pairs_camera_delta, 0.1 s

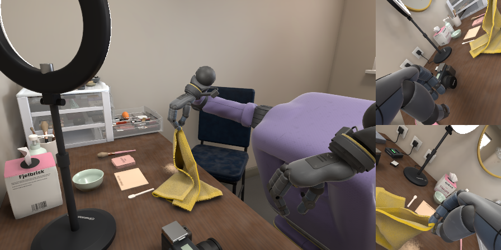R -33 3 789, -10 96 25, -88 3 -48, 0, tips 14 35 105, 26 43 106, 7 43 106. L 188 145 406, -10 94 31, 99 11 0, 19, tips 17 -23 105, 26 -58 106, 7 -58 106. Camera 420, 1 -95 -30

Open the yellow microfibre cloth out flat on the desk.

R: position x=-2 y=+9 z=+26 rotation rx=+1.1 ry=+0.4 rz=-1.2 thumb thumb_x=+7 thumb_y=+29 thumb_z=-16 index index_x=+0 index_y=-18 index_z=-13 middle middle_x=+0 middle_y=-10 middle_z=-6 | L: position x=+0 y=+1 z=+0 rotation rx=+0.0 ry=+0.0 rz=-0.1 thumb thumb_x=+0 thumb_y=+0 thumb_z=+0 index index_x=+0 index_y=+0 index_z=-1 middle middle_x=+0 middle_y=+0 middle_z=-1
